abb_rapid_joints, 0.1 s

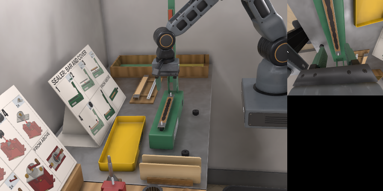R joints -21 22 106 0 52 -69, 469 156 1013, 0 0 -100, 100 -1 0, 50. Torso joints 542. Base. Camera 271 1387 1559, 21 -88 -42, -98 -20 -8
MoveAbsJ [-20.8,22.3,106.0,0.1,51.9,-68.8], vmax, fine, tool0;
g_MoveTo 50.5;
Set_torso [541.8];
Set_base [0.0,0.0,0.0];

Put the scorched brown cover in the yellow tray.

MoveAbsJ [-20.5,22.7,106.5,0.1,51.1,-69.1], vmax, fine, tool0;
